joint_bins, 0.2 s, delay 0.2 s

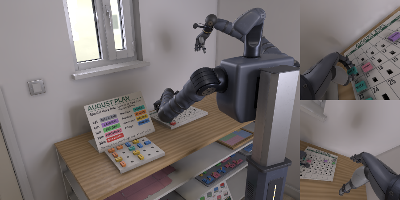R joints 108 18 -72 77 -110 97 -126, 614 -55 516, 0 0 -100, 100 0 0, 96, tips 15 -12 123, 21 106 124, 4 106 125, -13 107 122, -28 104 102. L joints 42 21 -39 71 9 -67 49, 689 226 71, 7 2 -100, -95 -31 -7, 17, tips 15 -31 124, 24 -63 125, 6 -64 125, -10 -43 56, -22 -41 51. Torso joints 765. Base. Camera -792 725 745, 90 -26 -34, -29 -95 -6

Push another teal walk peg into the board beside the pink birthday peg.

128 128 128 128 128 128 128 255 128 128 128 128 128 128 128 128 128 128 128 128 128 128 128 126 126 128 126 123 128 133 6 128 128 128 128 128 128 128 128 128 128 128 128 128 128 128 128 128 128 128
